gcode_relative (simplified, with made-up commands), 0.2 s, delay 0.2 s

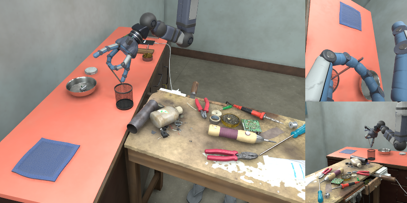R 397 -191 210, 73 -35 -58, -43 -90 0, 0, tips 0 -6 132, 92 0 145, 0 7 132, -94 0 144. Base. Camera 1117 301 667, -74 -32 -59, -39 92 0

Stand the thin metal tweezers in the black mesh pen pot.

G91 G1 X0.0 Y0.0 Z-20.6 A0.1 B0.2 C0.0 S0.0
